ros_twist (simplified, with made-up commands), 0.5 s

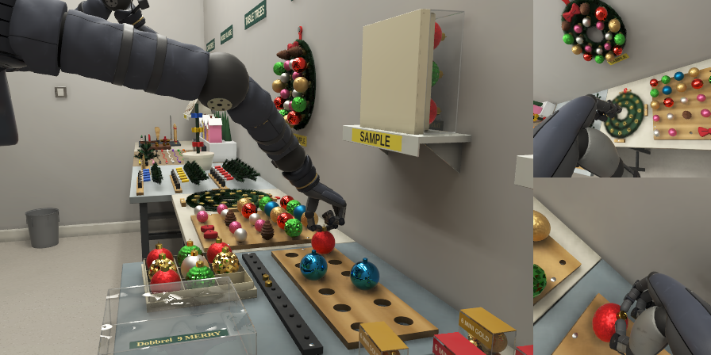R 725 -283 49, 0 0 -100, 93 -36 0, 3, tips 17 32 106, 18 58 108, 7 43 74, -10 41 66, -21 39 59. L 559 170 427, 0 0 -100, -100 0 0, 96, tips 15 12 123, 21 -106 124, 4 -106 125, -13 -107 122, -28 -104 102. Base. Camera -111 -965 377, 68 72 -18, 73 -69 0

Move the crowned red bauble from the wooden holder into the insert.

right_twist: {linear: {x: -0.016, y: -0.001, z: 0.025}, angular: {x: 0.00, y: 0.00, z: 0.02}}
right_gripper: {position: 0.000}
right_thumb: {thumb_x: 0.002, thumb_y: 0.003, thumb_z: -0.001}
right_index: {index_x: 0.002, index_y: -0.001, index_z: -0.001}
right_middle: {middle_x: 0.000, middle_y: 0.000, middle_z: -0.008}
right_ring: {ring_x: 0.000, ring_y: 0.000, ring_z: -0.008}
right_little: {little_x: 0.001, little_y: 0.000, little_z: -0.007}
left_twist: {linear: {x: 0.000, y: 0.000, z: 0.000}, angular: {x: 0.00, y: 0.00, z: 0.00}}
left_gripper: {position: 0.096}
left_thumb: {thumb_x: 0.000, thumb_y: 0.000, thumb_z: 0.000}
left_index: {index_x: 0.000, index_y: 0.000, index_z: 0.000}
left_middle: {middle_x: 0.000, middle_y: 0.000, middle_z: 0.000}
left_ring: {ring_x: 0.000, ring_y: 0.000, ring_z: 0.000}
left_little: {little_x: 0.000, little_y: 0.000, little_z: 0.000}
cmd_vel: {linear: {x: 0.000, y: 0.000}, angular: {z: 0.000}}
